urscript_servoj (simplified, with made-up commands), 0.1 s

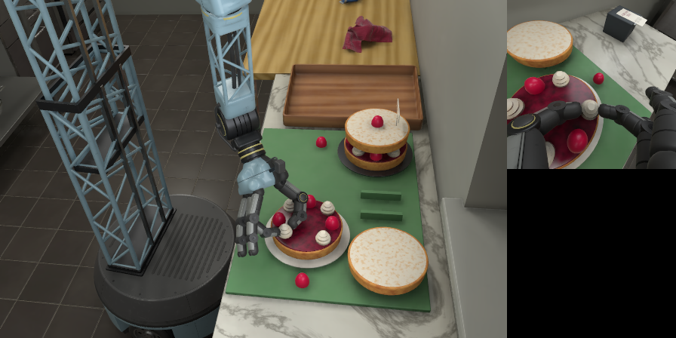R joints 38 80 6 110 14 -58 76, 588 -391 77, 49 -54 -69, -66 -75 11, 25, tips 0 -28 158, 30 100 173, 0 21 160, -30 102 173. Torso joints 905. Camera 792 -1129 955, -25 70 -67, 96 26 -8
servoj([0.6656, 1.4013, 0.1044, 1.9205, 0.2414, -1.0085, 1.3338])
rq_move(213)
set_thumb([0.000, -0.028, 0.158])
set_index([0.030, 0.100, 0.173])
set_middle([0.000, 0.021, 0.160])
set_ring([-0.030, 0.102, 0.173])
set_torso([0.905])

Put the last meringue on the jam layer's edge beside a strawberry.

servoj([0.6640, 1.4108, 0.1050, 1.9124, 0.2377, -1.0094, 1.3329])
rq_move(238)
set_thumb([0.000, -0.025, 0.157])
set_middle([0.000, 0.015, 0.157])
set_ring([-0.030, 0.099, 0.174])
